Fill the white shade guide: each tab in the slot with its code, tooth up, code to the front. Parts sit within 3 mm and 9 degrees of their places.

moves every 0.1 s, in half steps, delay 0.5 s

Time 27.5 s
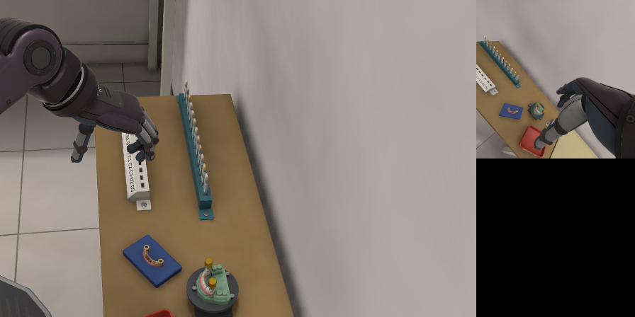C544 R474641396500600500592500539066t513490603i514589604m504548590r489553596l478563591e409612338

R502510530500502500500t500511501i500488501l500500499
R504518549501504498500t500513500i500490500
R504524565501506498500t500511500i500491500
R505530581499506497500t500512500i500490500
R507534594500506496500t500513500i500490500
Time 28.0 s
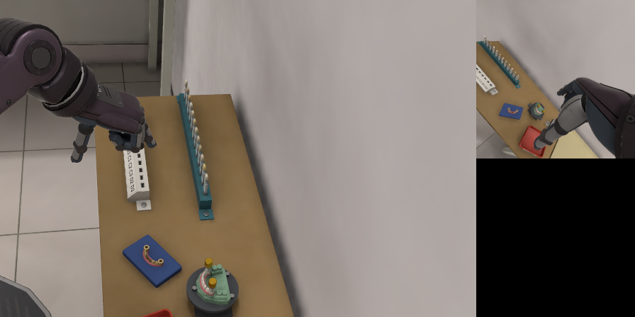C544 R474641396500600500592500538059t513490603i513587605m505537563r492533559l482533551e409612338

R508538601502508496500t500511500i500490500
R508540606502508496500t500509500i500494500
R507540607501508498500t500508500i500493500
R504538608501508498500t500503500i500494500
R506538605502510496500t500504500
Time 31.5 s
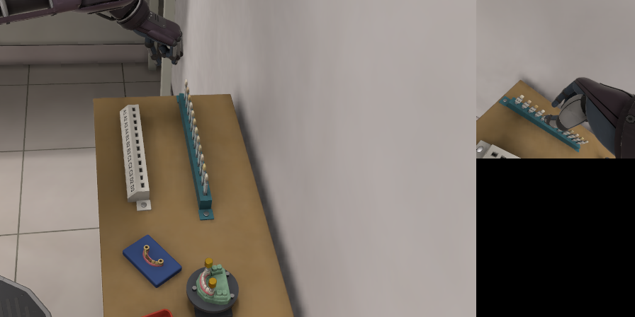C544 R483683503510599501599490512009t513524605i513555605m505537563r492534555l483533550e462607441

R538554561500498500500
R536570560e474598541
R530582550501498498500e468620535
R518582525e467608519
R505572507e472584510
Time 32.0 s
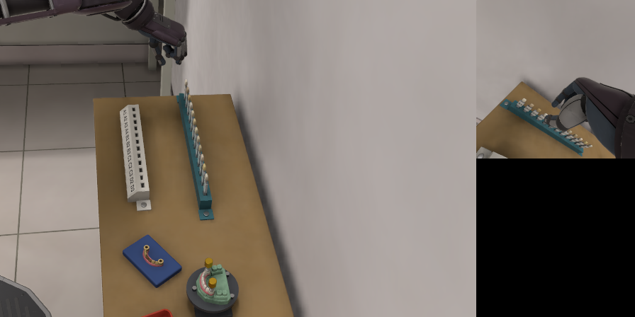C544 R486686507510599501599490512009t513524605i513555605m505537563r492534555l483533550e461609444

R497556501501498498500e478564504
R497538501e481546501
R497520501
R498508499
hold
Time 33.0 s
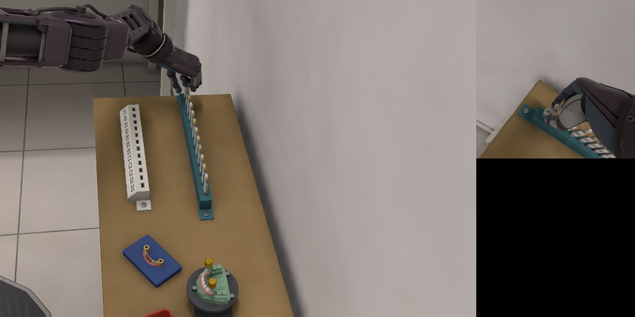C544 R494712519510599501598490514009t513524605i513555605m505537563r492534555l483533550e450642454

Rt500505500i500494500
Rt499505500i500494500
Rt500505499i501495499
Rt500505498i501494498m500500499l500500499
R497498501t501510496i502490496m500500497r500500497l500500498
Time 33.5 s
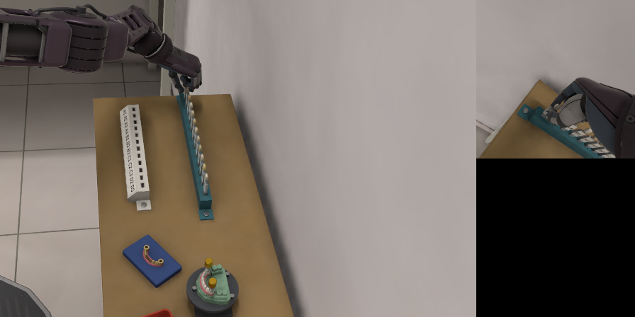C544 R494712519510599501598490514001t513529605i514550606m505537563r492534555l483533550e450642454

R497482501
R497460501t501511496i501490496m500500497l500500498e516484486
R487438495500502500500m500500497r500500498l501500498
R472426490500504500500r500500498e533448476
R449430478501506498500e533424484
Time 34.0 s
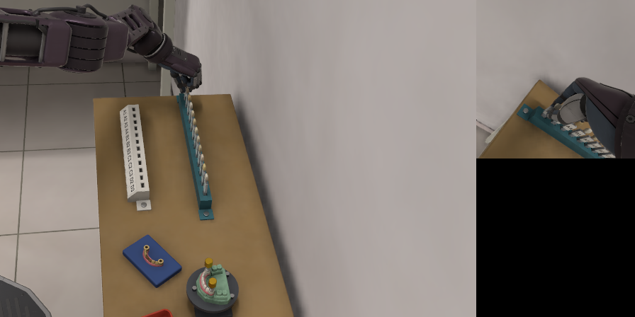C544 R494712519510599502598490514000t513533605i514546606m505537562r492534555l482533550e451642454

R428448465499506497500t502510497m500500497r500500498l500500498e527416487
R416478454498508499500e515426492
R412504452497508501500e502444510
R422528459499506502500m500500498r500501498l500500498e496476512
R441546471499504502500e493514514
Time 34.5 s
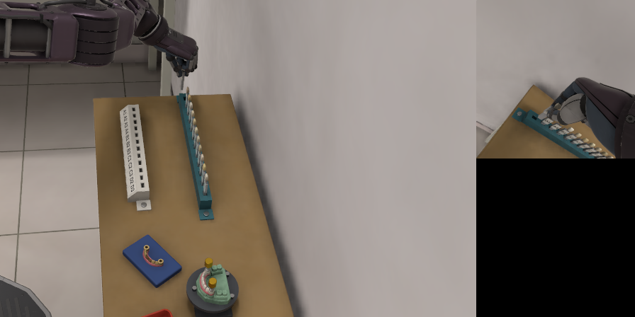C544 R490699517510599502599489512000t512533604i514546606m505537558r492534551l483533547e456636450

R464550483e493534505
R481546492m500501498r500501499l500501499e493542505
R492530498e495530502
R496518500e496518503
R497504501e498508499
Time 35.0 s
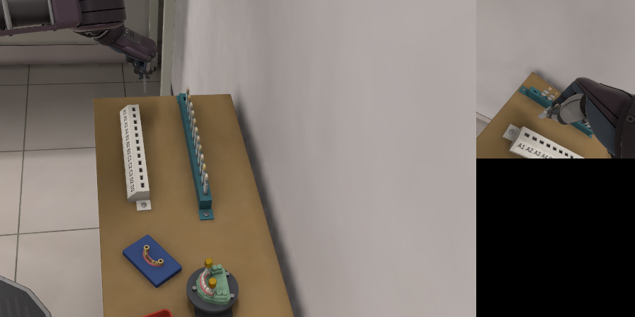C544 R471698507512599502599488507000t513533605i514545606m505537555r492534549l482533544e459620449

Rr499501499l500501500
hold
hold
hold
R498502499501498503500
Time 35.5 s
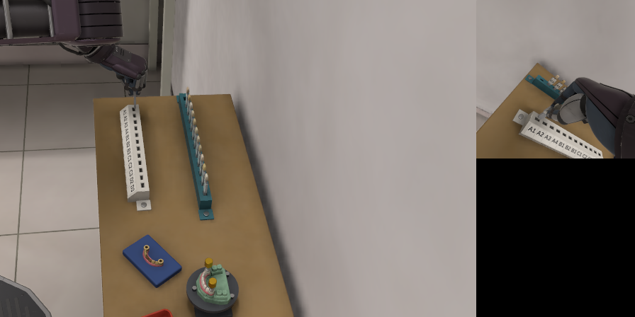C544 R467706506511599501599489506000t513533605i514545606m505538553r492535548l482534543e458628450

R496504498503494506500
R496508498
R498510499
R497512501
R497510501
R497510501
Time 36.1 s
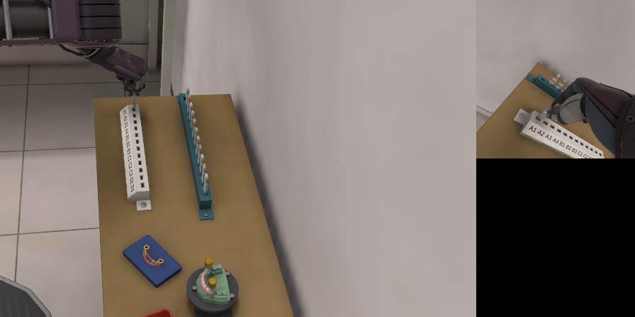C544 R467707506510600501599490507000t513533605i514545606m505538552r491536547l482535543e458628449

R497510501
R497512501
R498510499
R498506499
hold
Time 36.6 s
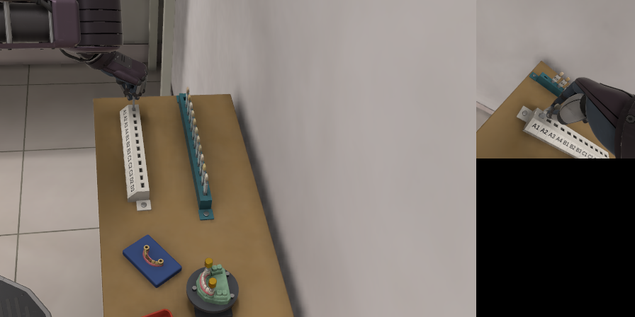C544 R467709505508600503599492509000t513533605i514545606m505538552r491536547l482535543e458630448

hold
Rt502507498i501493498
Rt500502499i500498499
Rt500499500i500501500
Rt500496500i500503500
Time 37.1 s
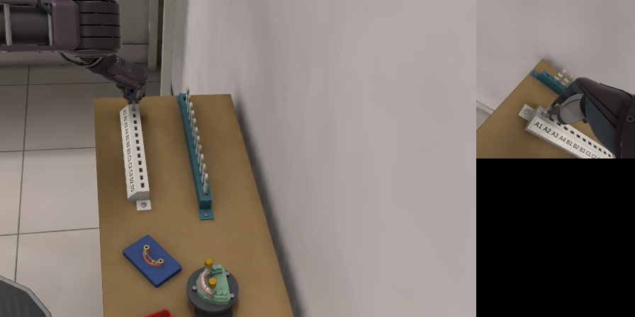C544 R467712505508600503599492509000t513533605i514545606m505538552r491536547l482535543e457632449

Rt500495500i499505500m500500501
Rt500493499i499507499m500500502r500499504l500500502
Rt500496500i499505500m500499506r500499503l500499503
Ri500502500m500499504r500498506l501497504
R499494502m500499506l501498504
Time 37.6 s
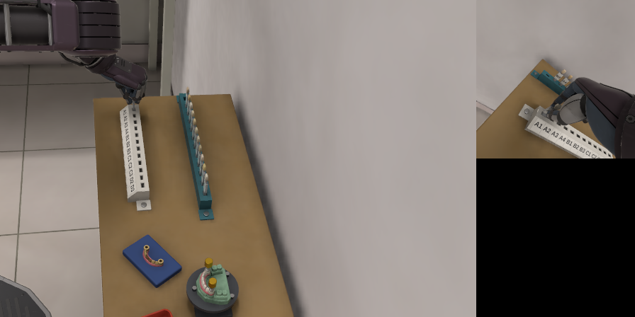C544 R467712505508600503599492509000t513532605i513547606m505538552r491536547l482535543e457632449

R499480502m500500504r500499504l500500503
R502462501m500500504l500500502
R513446498500498500500r500500502
R531440492498498499500l501500501
R559454479498498499500m500500501
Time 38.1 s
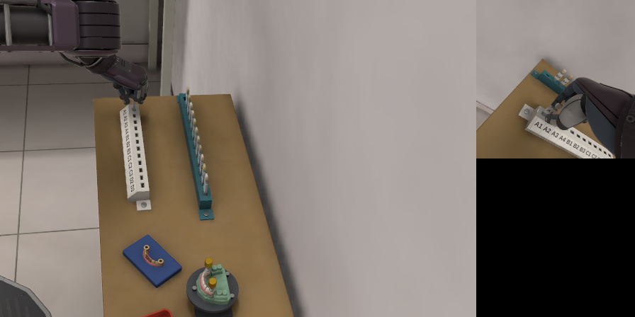C544 R467712505508600503599492509006t513526605i513553606m505537557r491534552l482533546e457632449

R581474466498496499500
R589492459499496497500
R589502459499496497500
R584514465e513522455
R572528475499498497500e506538467
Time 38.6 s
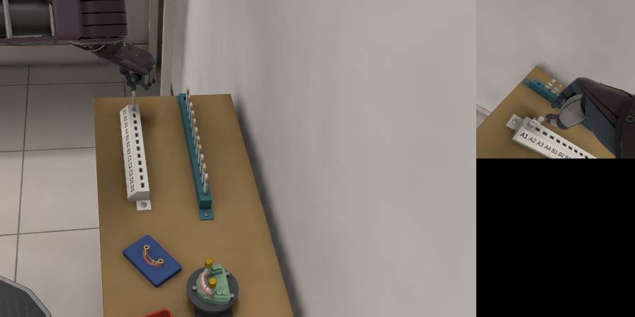C544 R472701504509600502599491510006t513526605i513553605m505537562r491534555l482533549e460624446

R543544487499498497500
R515550497
R499542502
R495530502
R497514501
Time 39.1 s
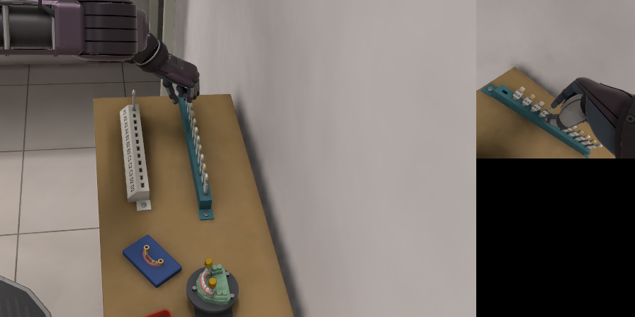C544 R495701494509600501599491513006t513526605i513552605m505537562r491534555l482533550e465622434

R497506501
hold
hold
hold
hold
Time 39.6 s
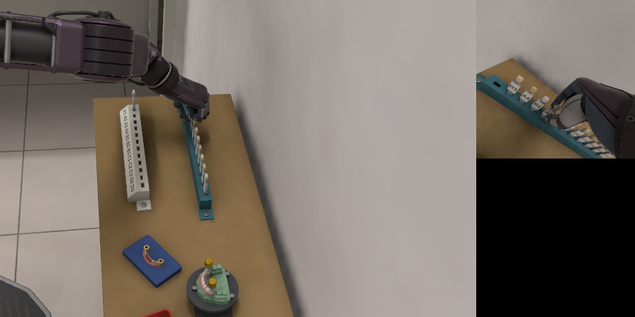C544 R499711493510599501599490514006t513526605i513552605m505537562r491534555l482533550e464631434

Rt500502500i500498500
Rt500506500i500495500
R497498501i500495500
Rt500506500i501494500
Rt500506500i501494500
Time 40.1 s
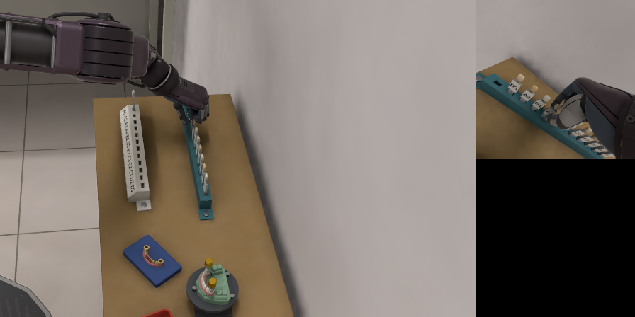C544 R499712493510599501599489514006t513526605i513552605m505537562r491534555l482533550e463631434

Rt500506500i501494500
Rt501505498i501495498
Rt501509496i501491496m500500497r500500498l500500498
Ri501491496
Rt501511496i502489496r500500497
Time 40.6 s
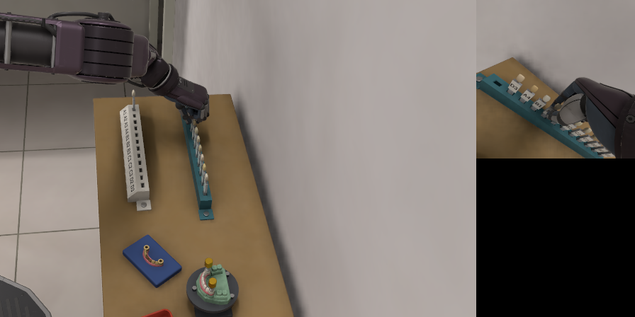C544 R499712493510599501599489514000t513532605i513547606m505537562r491534555l482533550e463631434

R497498501m500500497l501500498
R497484501r500500498
R497464501
R487442502m500500497r500500498l500500498
R471424503500502500500
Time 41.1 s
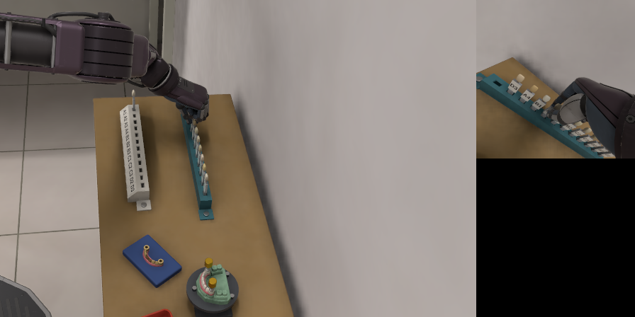C544 R499712493510599501599490514000t513533605i514546605m505537560r491534554l482533548e463631434

R445428510500506500500
R420446519498508499500m500500498r500501498l500501498
R405474529498506499500e488474544
R401500534500506500500e477472574
R412524526500506500500m500501499r500501498l500501499e474488572
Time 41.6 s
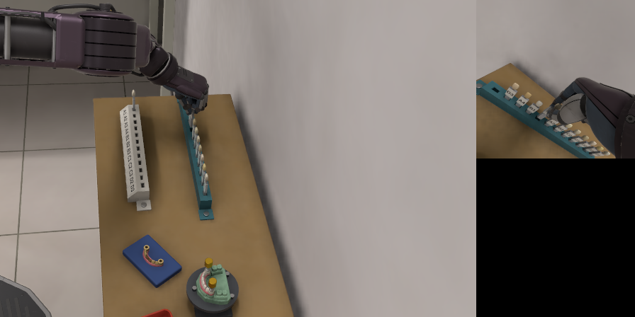C544 R497703494511599502599489513000t513533605i515546606m505537556r492533551l482533546e465627432

R429542515498506499500e476514555
R452548506e480528539
R474548502e486532522
R489534499e494526508
R496520500e496512507
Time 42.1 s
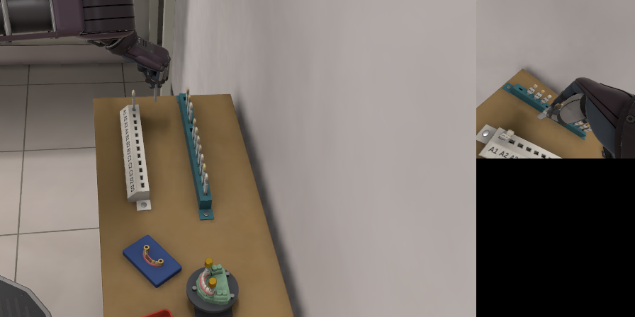C544 R476695499511599501599489508000t513533605i515545606m505537554r492534549l482534543e463617440

R497508501e498502504
hold
hold
Rt503510497r500501499
hold
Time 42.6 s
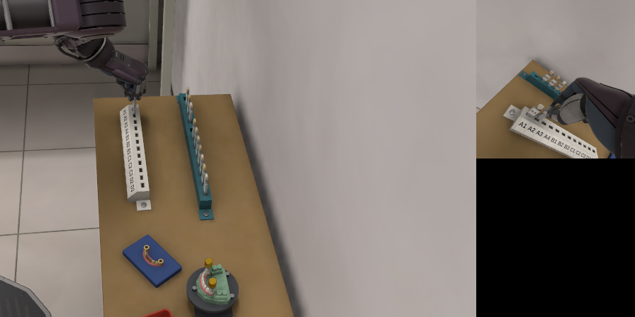C544 R468706500511599500599489506000t513533605i515545606m505538553r492535547l482535543e459623449

hold
R497502501
R496506500499500497500
R496508500
R497510501e499516497
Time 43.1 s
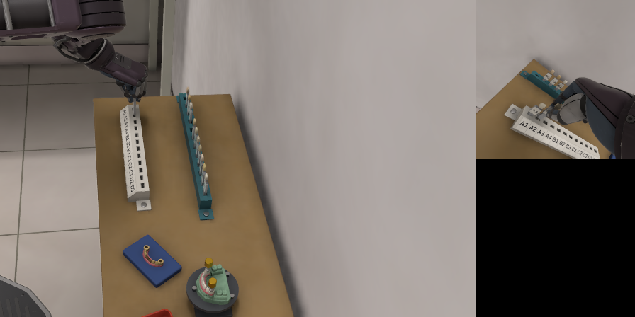C544 R468707501511599500599489506000t513533605i515545606m505538553r492535547l482535543e458623450

R497512501e500518496
R498512499e500516496
R498510499
R497510501
R497512501
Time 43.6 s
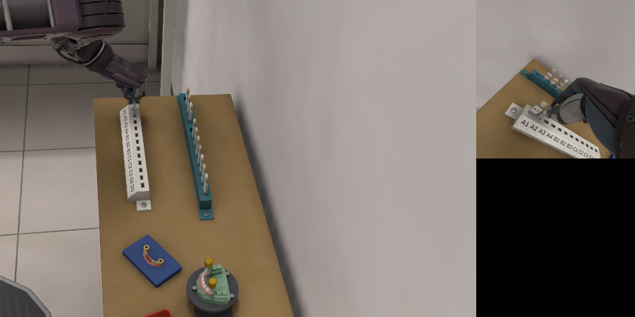C544 R468708501513599500599488506000t514533605i515545606m505538553r492536547l482535543e458624450

hold
hold
R497500501
hold
Ri501491497
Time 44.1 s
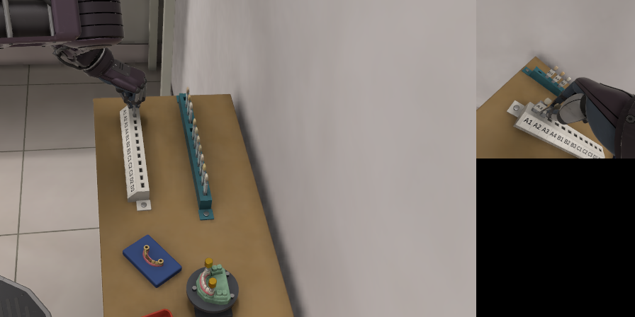C544 R468711501512599500599488506000t514533605i515545606m505538553r492536547l482535543e458628449

Rt500504499i500496499
Rt500499500i500501500
Rt500497500i500502500
Rt500495500i500504500
Rt500493499i499507499m500499503r500499502l500500501
Ri499505499m500500504r500498505l501498504
Rt500497500m500500504r500499504l500499504
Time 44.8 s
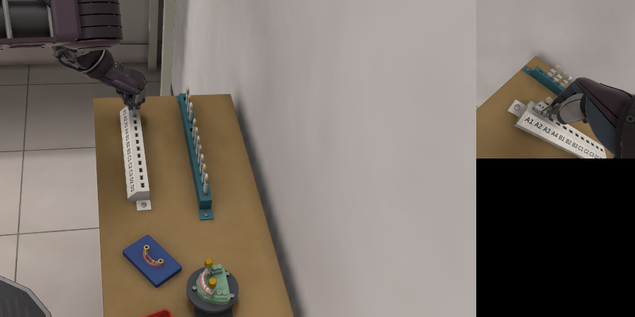C544 R468712500512599500599488506000t514533605i514546606m505538553r492536547l482535543e458629450

Rm500498504l501498504
R498486499i499500500m500498504r500500502
R500468500t499501500l501499502
R510450498m500500502r500500502
R525440495499498502500r500500502l500500501
